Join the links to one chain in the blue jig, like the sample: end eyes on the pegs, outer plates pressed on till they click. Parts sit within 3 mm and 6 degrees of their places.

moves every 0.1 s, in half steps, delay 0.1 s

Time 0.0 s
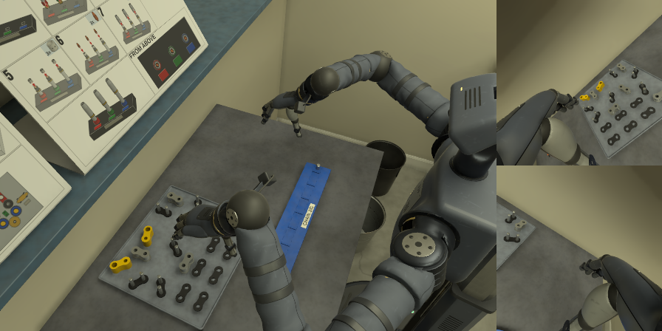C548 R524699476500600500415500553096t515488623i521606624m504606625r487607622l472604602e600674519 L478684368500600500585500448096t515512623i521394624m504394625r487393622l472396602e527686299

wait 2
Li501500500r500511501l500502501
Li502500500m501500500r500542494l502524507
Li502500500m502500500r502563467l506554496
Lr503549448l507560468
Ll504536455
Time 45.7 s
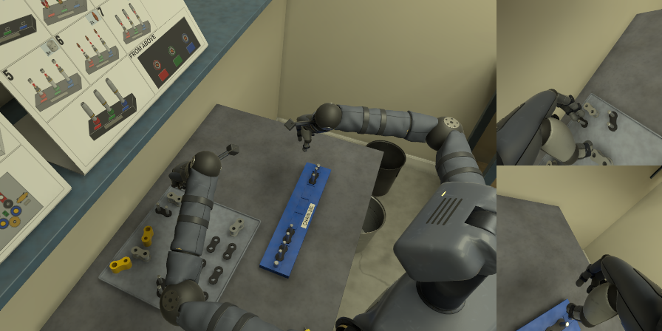C548 R543722483500600501477499597018t515524625i516570626m506544574r490540566l479539559e630679448 L456724435501600500571499429042t515481624i523425626m506424625r490460566l479461560e465702342

L405562524499460502500e526494535
L418568522501466503500e532500541
L443566516501474503500
L470556508
L491538504501496503500
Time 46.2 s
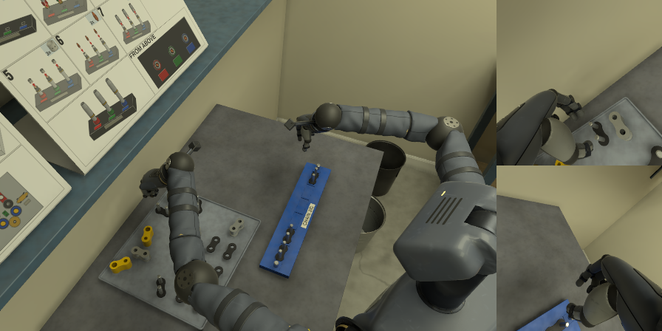C548 R543722483500600500477499597018t515524625i516570626m506544574r490540566l479539559e630679448 L432739441501600500591499458042t515481624i523425626m506424625r490460566l479461560e472701352

L499518502
hold
hold
hold
hold
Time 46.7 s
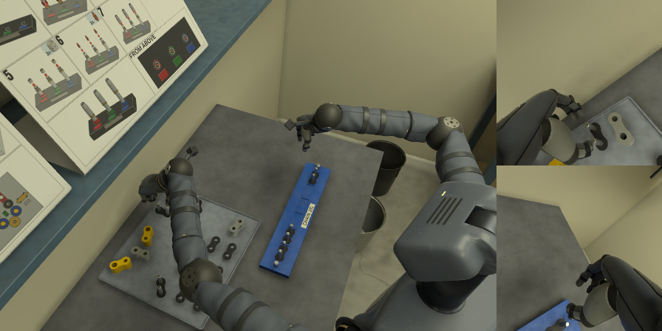C548 R543722483500600500477500597018t515524625i516570626m506544574r490540566l479539559e630679448 L431744442500600500592500460042t515481624i523425626m506424625r490460566l479461560e473703353

L503504499t500504500i500497500m501497500
L504510498
L504516498t500503500m500498500
L504520498
L503524499
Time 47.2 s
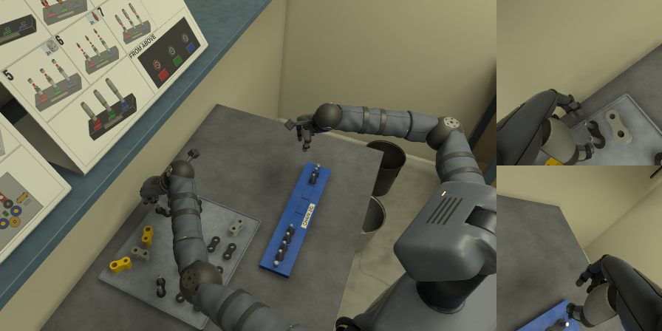C548 R543722483500600500477500597018t515524625i516570626m506544574r490540566l479539559e630679448 L432747441500600500592500460048t515485624i523422626m506422626r490460566l479461560e473704352

L503526499
L503522499
L500514500
hold
hold
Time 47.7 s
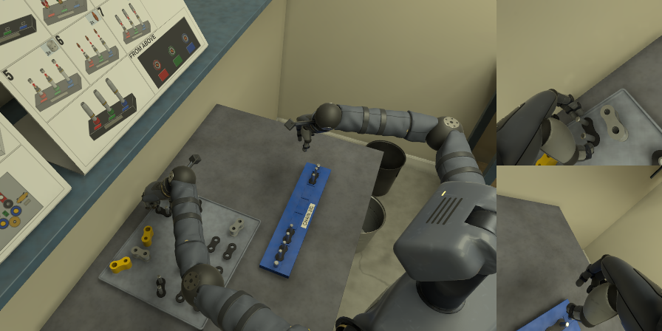C548 R543722483500600500477500597018t515524625i516570626m506544574r490540566l479539559e630679448 L432752441500600500592500460048t515485624i523422626m506422626r490460566l479461560e474707352

hold
Lt500494500i500506500m500505500
hold
Lt500495500i500506500m500505500
Lt500496500i500506500m500505500
Lt500496500i500506500m500505500
Lt500500499i500502500m500501500
